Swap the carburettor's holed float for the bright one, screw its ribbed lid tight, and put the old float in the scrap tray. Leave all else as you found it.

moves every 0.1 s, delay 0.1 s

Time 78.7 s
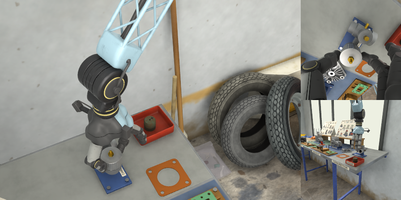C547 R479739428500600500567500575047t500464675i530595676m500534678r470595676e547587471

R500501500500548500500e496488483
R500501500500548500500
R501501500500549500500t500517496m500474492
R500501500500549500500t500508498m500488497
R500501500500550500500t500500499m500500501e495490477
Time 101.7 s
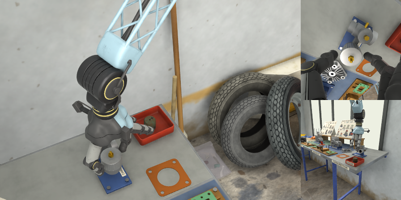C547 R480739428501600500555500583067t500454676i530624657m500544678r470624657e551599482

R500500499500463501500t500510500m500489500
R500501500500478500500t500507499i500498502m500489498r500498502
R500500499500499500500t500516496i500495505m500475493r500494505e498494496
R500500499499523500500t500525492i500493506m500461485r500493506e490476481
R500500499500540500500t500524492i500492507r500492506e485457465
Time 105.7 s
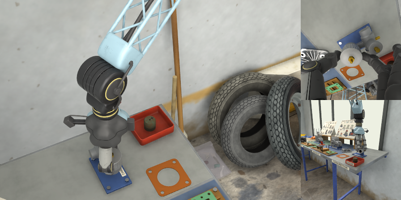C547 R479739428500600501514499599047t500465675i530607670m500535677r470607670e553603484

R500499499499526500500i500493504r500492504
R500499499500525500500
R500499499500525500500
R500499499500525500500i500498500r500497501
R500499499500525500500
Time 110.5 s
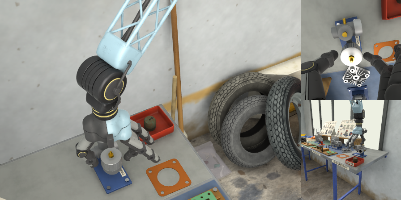C547 R479739428500600500596500528066t500454676i530613666m500544678r470614666e551598481

R501500500500455500500i500508493
R500500500499455500500i500505496r500503497
R500500500499456500500t500504500m500496500e506513511
R500500500500456500500t500507500i500501499m500493500
R501500500500458501500t500510500m500490500
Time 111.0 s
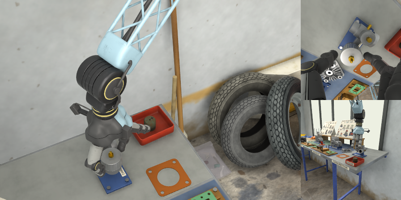C547 R479739428501600500548500588066t500454676i530625657m500543678r470622659e553602484

R500499500500470501500m500494500e502505505
R500500500500485500500t500506499i500498502m500490498r500502498
R499500499500495500500t500515496i500493506m500475493r500499500
Rt500526491m500459484r500496503
Rt500528490i500492506m500456481r500494504
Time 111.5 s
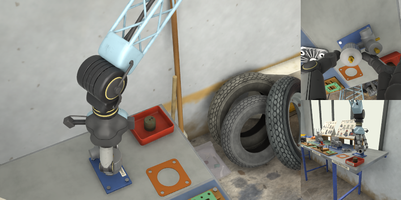C547 R479739428500600500506500600049t500463676i530622659m500535678r470619662e554605486

Rt500531489i500492506m500453479r500495503
Ri500492506m500453480r500497502
R500499499500505500500i500492505
R500499499500514500500t500530490i500492505r500502499
R500499499499522500500t500529490i500492505
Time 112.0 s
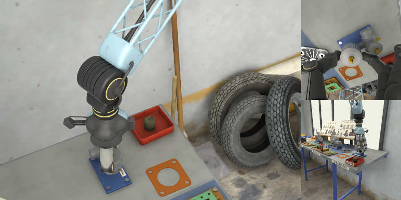C547 R479739428500600501508499600047t500465675i530610668m500535677r470606672e554605486

R500499499499526500500i500492505
R500500500500500500500i500493504r500501499
hold
hold
Ri500498501r500497501
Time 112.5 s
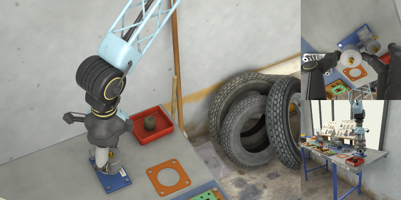C547 R478739428500600501519499598046t500465675i530599675m500535678r470607671e553605486

Rr500496502
Rm500454480r500495503
R504500499500502499500i500499500m500455481r500494503
R504500499500505499500t500527491m500457483
R504500499500506499500t500513497m500478494r500499500
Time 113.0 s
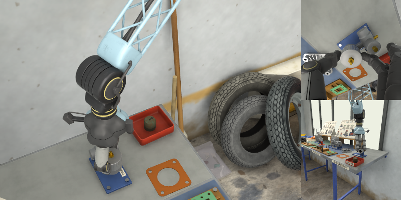C547 R478739428500600500521500598046t500465675i530597676m500535678r470601674e553605486

Rt500499500i500501500m500499500r500504498
Rm500501500
hold
Rt500500499
Rt500499500m500500499
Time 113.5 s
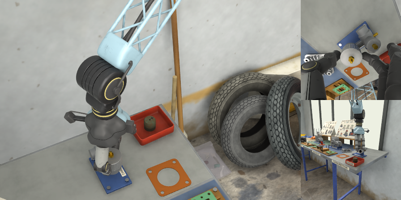C547 R479739428500600500525499597052t500463675i530598675m500538678r470603672e553604486

Rt500495500i500503498m500504500r500503498
Rt500490500i500514491m500508500r500512492
Rt500490500i500520487r500515490
Rt500494500m500504500r500515489
Rt500498501i500513490m500501500r500510492
Ri500508493r500506494
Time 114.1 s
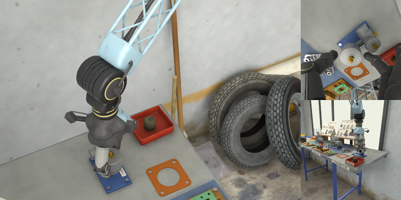C547 R479739428501600500525499597068t500453675i530615665m500545678r470618663e553604486

R500497500i500506495r500504497
R500493500i500504497
R500485500
R501477500500500501500
R504469500500500504500
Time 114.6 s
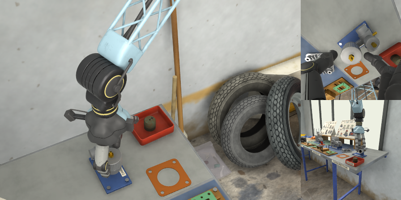C547 R479737428501600500525499597069t500453676i530625657m500545678r470625657e554603486

R510463500500500507500
R515459500500500511500e518457520
R521459500500500515500e522450520
R524463500499500516500e524452519
R523467499499500515500e523458516
